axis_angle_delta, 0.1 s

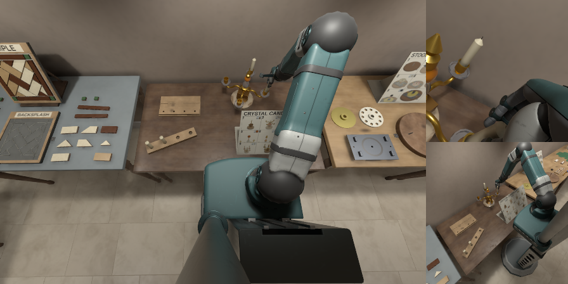R 646 -149 233, -1 2 -100, 96 -30 -1, 14, tips 15 30 124, 24 57 125, 6 60 125. Base. Head 0 69. Camera -4 173 988, 36 0 -93, 0 -100 0

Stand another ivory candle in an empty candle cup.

position: 0.1 0.0 -0.5; rotation: 0.39 -0.72 0.57 0.2; gripper: 0.0; thumb: 0.2 1.4 -0.4; index: -0.2 -0.6 -0.2; middle: -0.1 -0.7 -0.3
base: 0.0 0.0 0.0
head: 0.0 -0.1
